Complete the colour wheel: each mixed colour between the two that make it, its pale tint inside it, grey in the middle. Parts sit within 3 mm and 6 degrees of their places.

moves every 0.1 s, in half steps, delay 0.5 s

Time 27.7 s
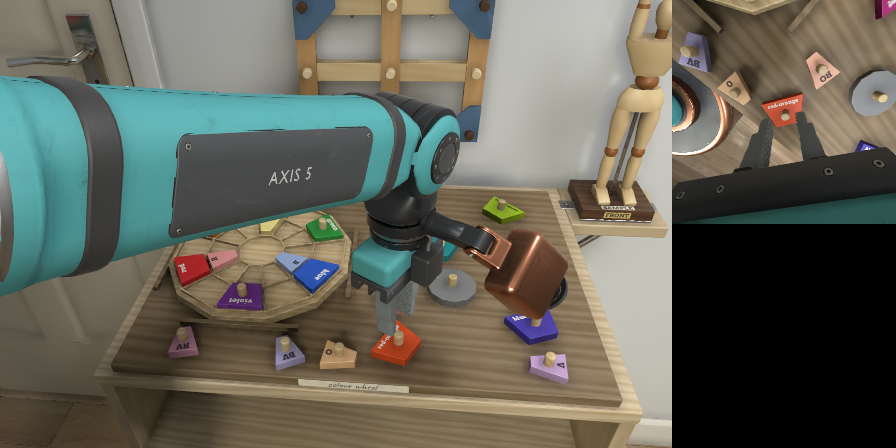C537 R517618359500600500563500578029

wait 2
R497510498
R496522500
R497530498
R498532499
R498526499
R498520499
hold
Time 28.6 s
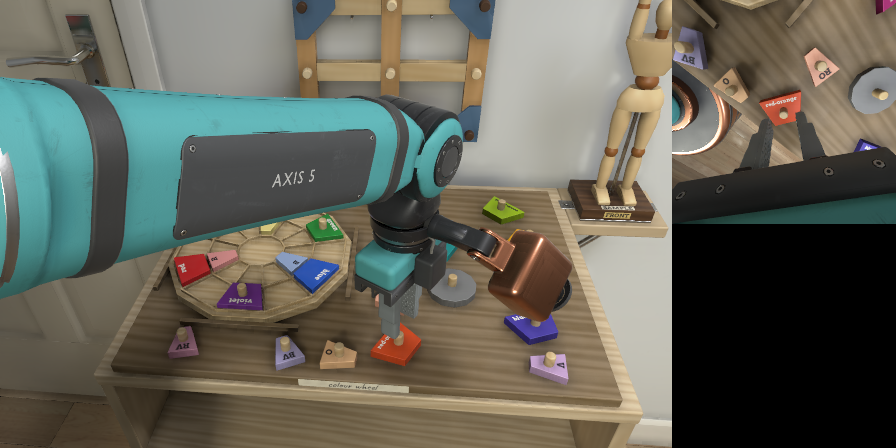C537 R517619359500600500563500578029

R498504499500500500470
hold
hold
hold
R498494499
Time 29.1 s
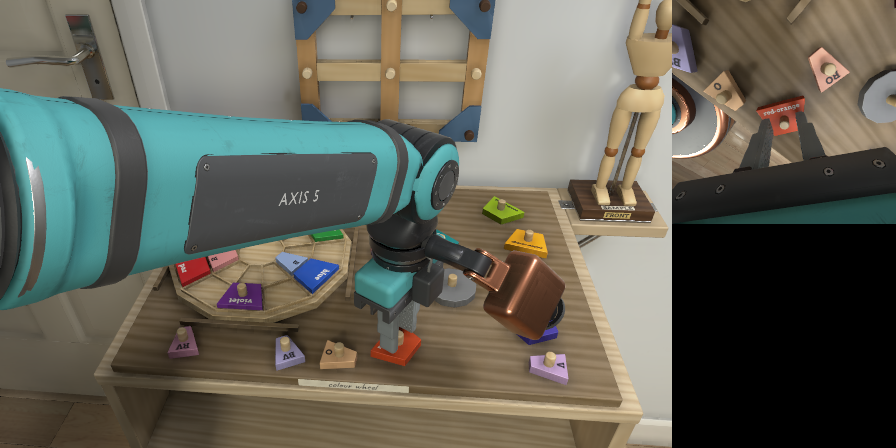C537 R517626359500600500563500578029

R498476499
R497452501
R488434504500498500500
R475432513500494500500
R454442528500490500500
R434456542502486501500
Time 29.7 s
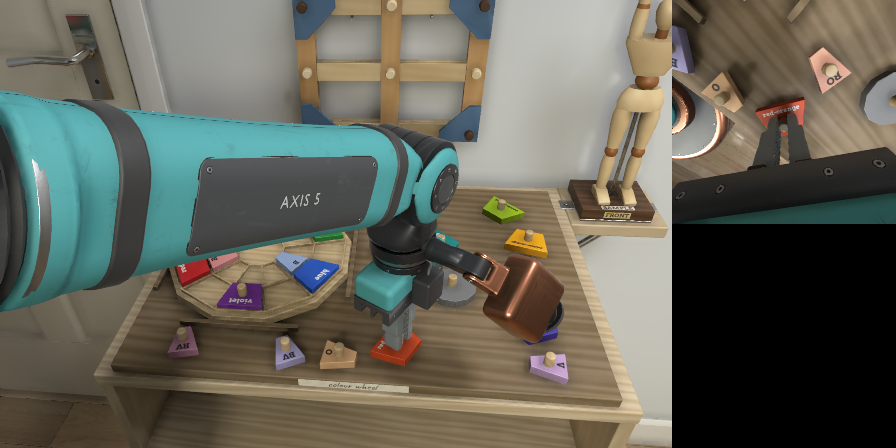C537 R517626359500600500563500578010

R409474556502482501500
R391486569502478501500
R380494576500476500500
R375498580500474500500
R375498580502474501500
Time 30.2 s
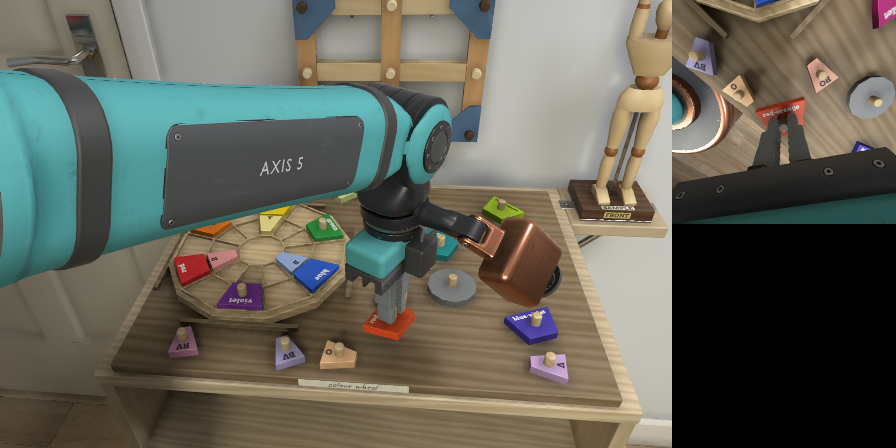C537 R514615361500600500561500580010

R372498581502474501500
R375498580501474503500
R374500582501474503500
R374502582501474503500
R376502578502474501500
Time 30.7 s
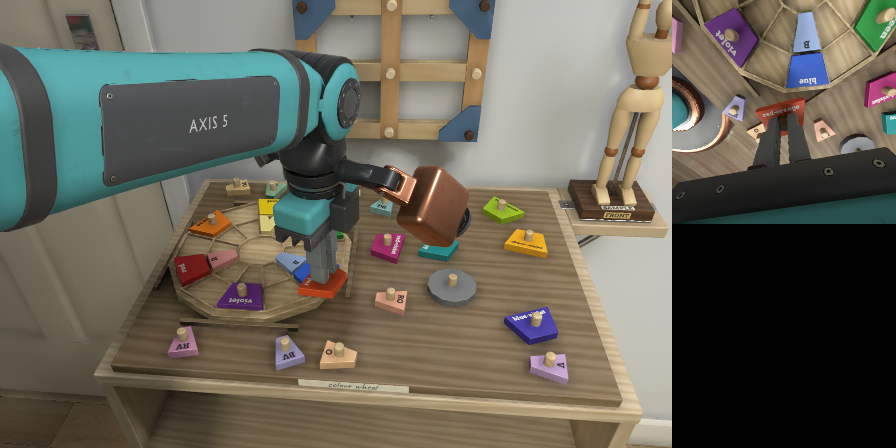C537 R492612375501600499548500588010

R385506572502476501500
R400510563502480501500
R423512549501486503500
R447510536501490503500
R471506520
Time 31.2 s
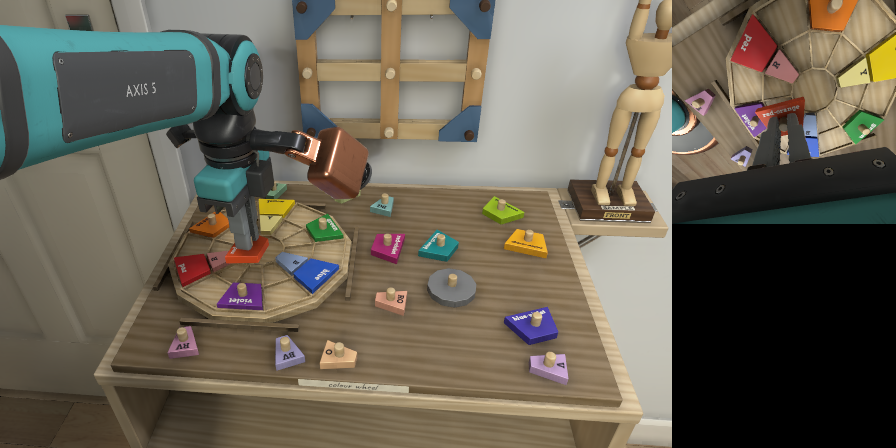C537 R466612392501600500530500595010

hold
hold
hold
hold
R499498497
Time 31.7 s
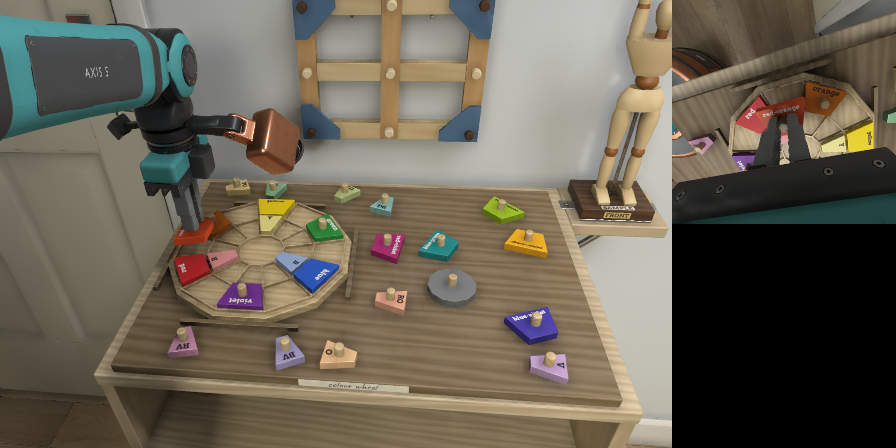C537 R447614405500600500517500599010

hold
R500498496
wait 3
R501512498
R500524500
R500534500
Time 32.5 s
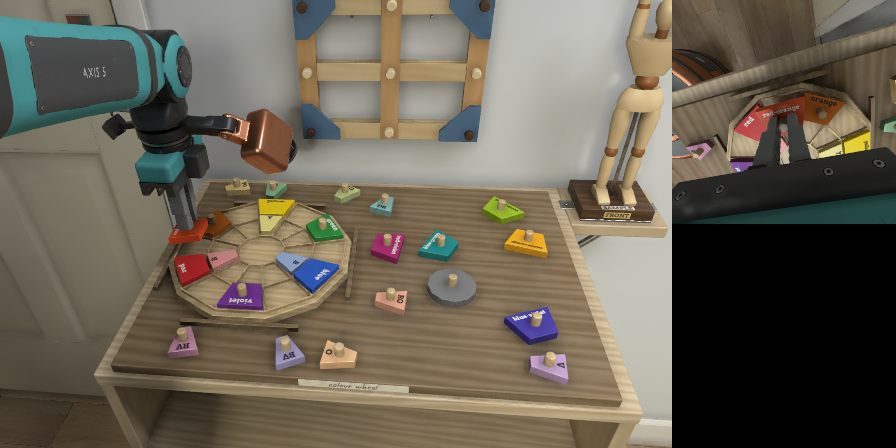C537 R445615406500600500516500599010

R499534497
R499528497
R499520497
R501512498
R501506498500500500511
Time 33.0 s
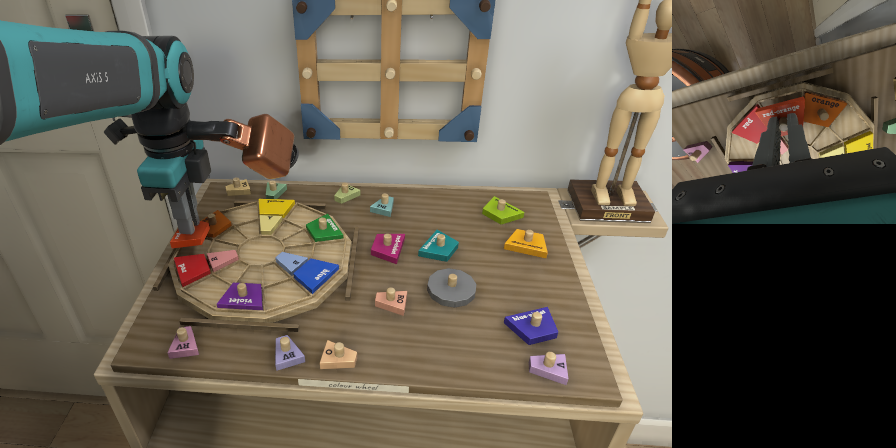C537 R445617406500600500516500599010

hold
hold
hold
R499496497
R499484497
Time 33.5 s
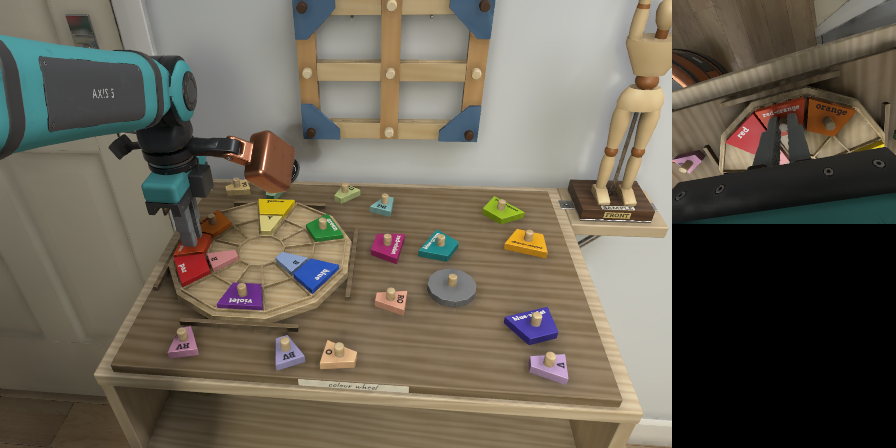C537 R445622406500600500516500599012

R501470498501498498509
R512460500501492498500
R526458500500484500500
R552464499500468500500
R577472498500454500500
R605482497500436500500
R628490499500424500500
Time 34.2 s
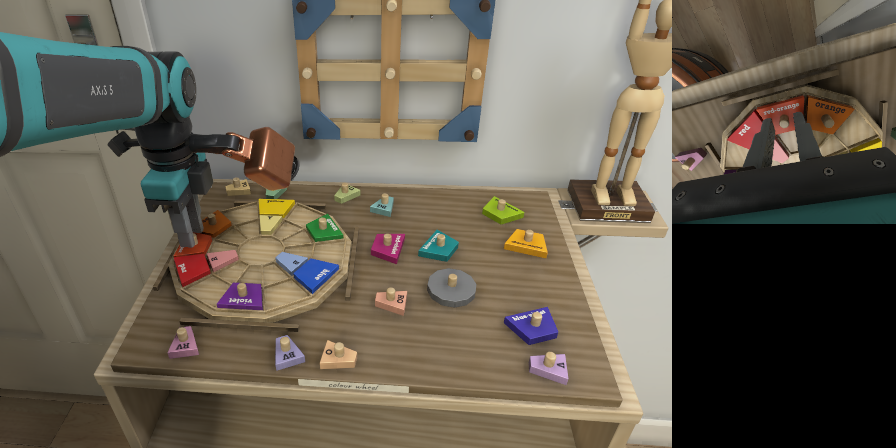C537 R445620406500600500515500599030

R642496499500414500500
R646498499501412498500
R646498499501410498500
R646498499501412498500
R646502499501412498500
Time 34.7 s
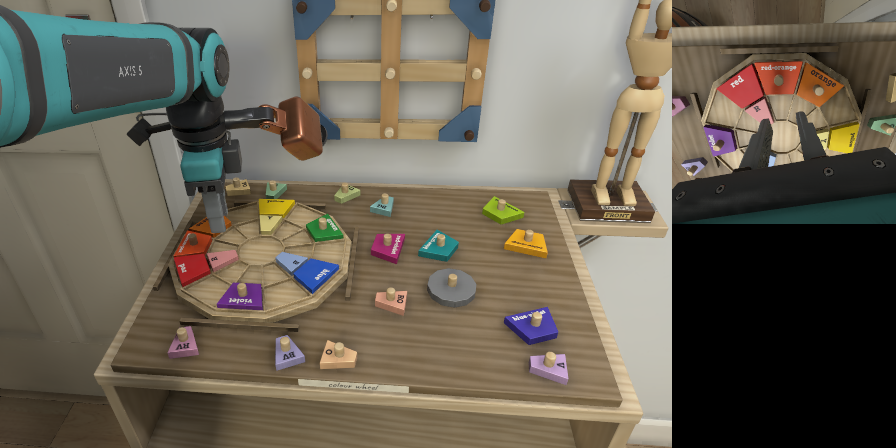C537 R459614406500600500485500599030

R644504500501412498500
R631510497501418498500
R614516498499428497500
R588520498498446499500
R561518500500462500500
